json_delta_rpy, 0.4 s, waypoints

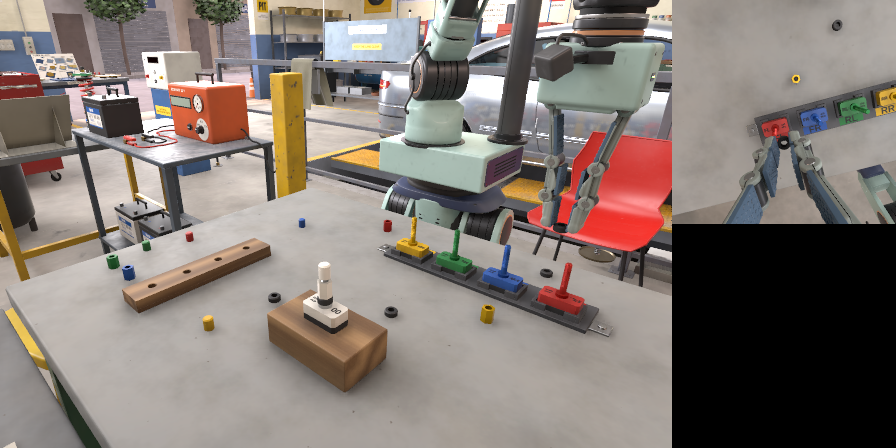R 397 395 1018, 0 -1 -100, 0 -100 1, 15. Base. Camera 917 512 1201, -67 -63 -39, -68 73 -1

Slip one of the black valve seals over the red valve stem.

{"arm": {"position": {"x": -4.2, "y": 16.9, "z": -34.6}, "rotation": {"roll": 0.4, "pitch": -0.1, "yaw": 0.1}, "grip": 0.00}}
